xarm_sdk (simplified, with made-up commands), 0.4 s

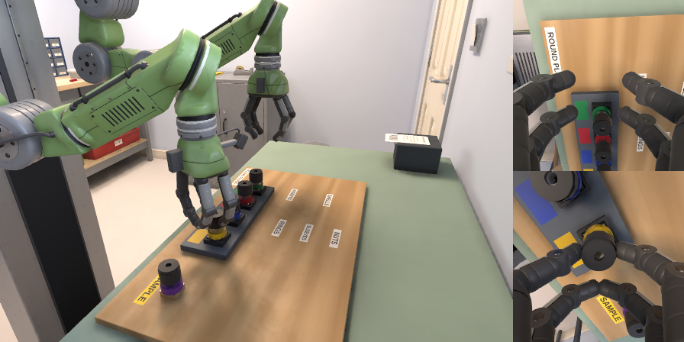R 475 -90 79, 0 0 -100, 88 -48 0, 25, tips 18 -20 146, 18 21 147, -18 6 141, -18 -6 141. L 483 216 142, 0 0 -100, 100 -7 0, 41, tips 19 28 146, 18 -29 147, -18 -28 147, -18 28 147. Base. Camera 729 -501 374, -33 85 -40, 94 35 -2
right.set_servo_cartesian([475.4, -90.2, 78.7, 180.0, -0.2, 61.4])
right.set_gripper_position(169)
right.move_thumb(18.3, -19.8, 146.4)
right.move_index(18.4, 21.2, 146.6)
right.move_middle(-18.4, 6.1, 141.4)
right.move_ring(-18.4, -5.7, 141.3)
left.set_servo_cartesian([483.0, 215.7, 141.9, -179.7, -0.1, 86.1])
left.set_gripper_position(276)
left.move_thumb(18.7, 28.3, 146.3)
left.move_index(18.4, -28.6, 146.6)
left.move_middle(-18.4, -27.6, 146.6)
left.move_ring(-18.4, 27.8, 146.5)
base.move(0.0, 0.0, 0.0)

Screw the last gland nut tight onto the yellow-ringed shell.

right.set_servo_cartesian([473.4, -88.5, 78.0, 180.0, -0.2, 51.9])
right.set_gripper_position(71)
right.move_thumb(18.7, -2.2, 139.5)
right.move_index(17.4, -3.1, 137.5)
right.move_middle(-18.4, -1.4, 137.5)
right.move_ring(-18.4, 2.2, 137.4)
left.set_servo_cartesian([483.2, 215.9, 141.9, -179.7, -0.1, 86.1])
left.set_gripper_position(277)
left.move_thumb(19.1, 28.6, 146.6)
left.move_index(18.4, -29.0, 146.8)
left.move_middle(-18.4, -27.3, 146.8)
left.move_ring(-18.4, 27.9, 146.5)
base.move(0.1, 0.1, 0.0)
